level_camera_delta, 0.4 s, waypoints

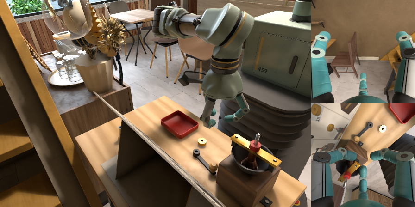R 139 360 427, 0 100 0, 70 0 71, 33, tips 0 -24 132, 21 12 133, -21 12 132. L 437 159 76, -74 7 -67, -63 -43 64, 142, tips 0 82 147, 71 -41 147, -71 -41 147. Base. Camera 540, -4 57 82, 100 7 0

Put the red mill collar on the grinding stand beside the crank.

R563465437501515500501t500500500i500500500m500500500 L500500500 B500500500
